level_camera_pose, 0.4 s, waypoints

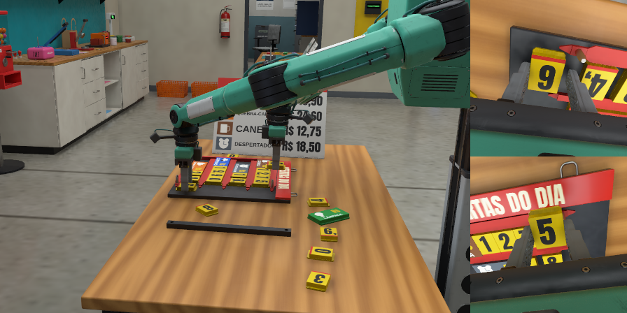R 129 452 1492, 0 100 1, -10 1 -99, 39. L -136 513 1469, 0 100 0, 10 0 99, 48. Base. Camera 1403, 0 28 96, 100 -1 0
R532613623500600501490501401039 L466628617500600500510500599048 B500500500

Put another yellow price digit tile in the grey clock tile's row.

R532613623500600501490501401029 L468627633500600500510500599045
